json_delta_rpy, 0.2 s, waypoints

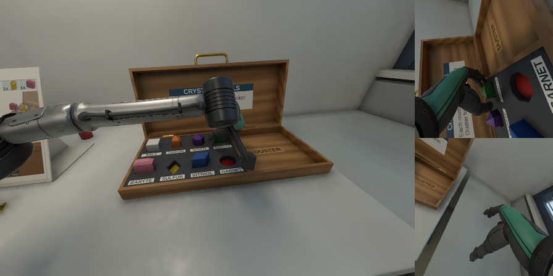R 521 -418 188, 1 0 -100, 100 1 1, 96, tips 15 -12 123, 23 106 124, 6 106 125, -10 40 66, -21 39 60. L 673 17 55, 54 46 -70, -65 76 1, 48, tips 15 -16 124, 24 -81 125, 6 -78 125, -10 -40 65, -22 -39 59. Base. Head 6 5. Camera 292 10 268, 86 10 -51, 9 -99 -5

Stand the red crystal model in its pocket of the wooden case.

{"right": {"position": {"x": -0.3, "y": 0.1, "z": 0.3}, "thumb": {"thumb_x": -0.2, "thumb_y": 0.3, "thumb_z": 0.1}, "index": {"index_x": -0.6, "index_y": 0.1, "index_z": 0.0}, "middle": {"middle_x": -0.7, "middle_y": 0.0, "middle_z": 0.0}, "ring": {"ring_x": -0.1, "ring_y": 0.2, "ring_z": -0.1}, "little": {"little_x": 0.3, "little_y": 0.0, "little_z": 0.0}}, "left": {"position": {"x": -2.3, "y": 5.8, "z": 26.5}, "rotation": {"roll": 0.0, "pitch": 0.0, "yaw": 0.5}, "grip": 0.49, "thumb": {"thumb_x": -0.2, "thumb_y": 0.1, "thumb_z": 0.0}, "index": {"index_x": 0.0, "index_y": 2.6, "index_z": 0.0}, "middle": {"middle_x": 0.0, "middle_y": -0.1, "middle_z": 0.0}, "ring": {"ring_x": 0.0, "ring_y": 0.1, "ring_z": -0.4}, "little": {"little_x": 0.3, "little_y": 0.0, "little_z": 0.1}}, "base": {"forward": -0.1, "left": 0.1, "turn_left": 0.0}}
